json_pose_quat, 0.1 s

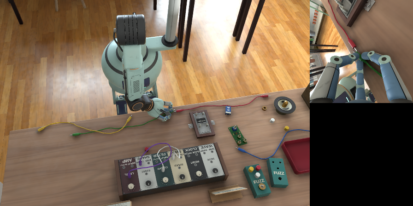R 263 129 13, -15 66 -74, 16 -72 -67, 10, tips 0 -15 146, 12 2 144, -12 2 144. Base. Camera 1058 -99 1199, -58 12 -80, 18 98 1
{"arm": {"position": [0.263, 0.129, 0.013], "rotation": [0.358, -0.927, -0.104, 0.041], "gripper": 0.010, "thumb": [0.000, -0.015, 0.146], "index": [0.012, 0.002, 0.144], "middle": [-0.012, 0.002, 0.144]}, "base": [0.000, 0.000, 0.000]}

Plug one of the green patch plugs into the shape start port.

{"arm": {"position": [0.263, 0.130, 0.042], "rotation": [0.330, -0.936, -0.119, 0.043], "gripper": 0.000, "thumb": [0.000, -0.009, 0.144], "index": [0.007, 0.004, 0.143], "middle": [-0.007, 0.004, 0.143]}}
